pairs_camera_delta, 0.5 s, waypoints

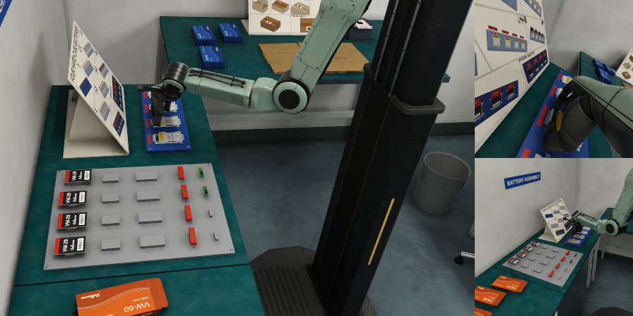R -277 -131 1641, -26 78 56, -20 -61 76, 21, tips 22 28 129, 23 83 131, 8 52 83, -13 50 73. Base. Camera 911, 9 -80 -59

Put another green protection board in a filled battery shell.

position x=-1 y=+8 z=+5 rotation rx=+0.4 ry=+2.6 rz=+0.4 grip=-3 thumb thumb_x=+0 thumb_y=+1 thumb_z=-1 index index_x=+0 index_y=-3 index_z=-1 middle middle_x=+0 middle_y=+0 middle_z=+0 ring ring_x=+0 ring_y=+0 ring_z=+1 | base forward=+0 left=+0 turn_left=+0.0
